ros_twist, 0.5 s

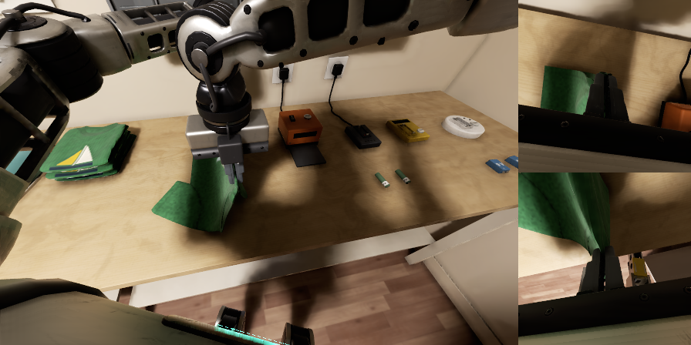R 322 105 165, -1 0 -100, 37 -93 0, 4. L 671 251 164, 42 15 -89, 33 -94 0, 4. Base. Head 12 49. Camera 116 16 428, 64 14 -76, 21 -98 0

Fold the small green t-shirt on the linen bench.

right_twist: {linear: {x: -0.009, y: -0.004, z: 0.101}, angular: {x: 0.00, y: 0.00, z: 0.02}}
right_gripper: {position: 0.001}
left_twist: {linear: {x: -0.014, y: 0.005, z: 0.098}, angular: {x: 0.00, y: -0.02, z: 0.02}}
left_gripper: {position: 0.003}
cmd_vel: {linear: {x: 0.000, y: 0.000}, angular: {z: 0.000}}
head: {pan: 0.00, tilt: 0.00}
